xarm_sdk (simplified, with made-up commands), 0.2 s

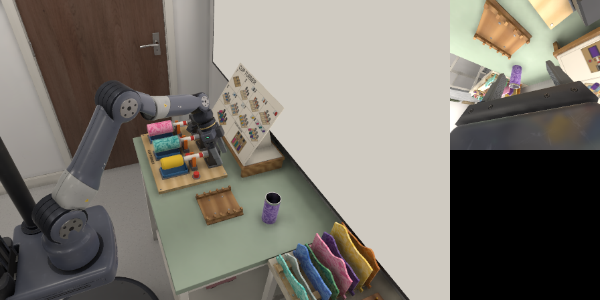R 616 165 178, 29 -41 -87, 53 82 -21, 86. Base. Camera 255 -669 977, 31 70 -65, 93 -37 5
arm.set_servo_cartesian([616.1, 164.8, 178.0, -166.2, 27.0, 153.7])
arm.set_gripper_position(667)
base.move(0.0, 0.0, 0.0)

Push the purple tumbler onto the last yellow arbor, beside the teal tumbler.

arm.set_servo_cartesian([640.8, 121.6, 179.5, -166.0, 35.4, 149.9])
base.move(0.0, 0.2, 0.0)
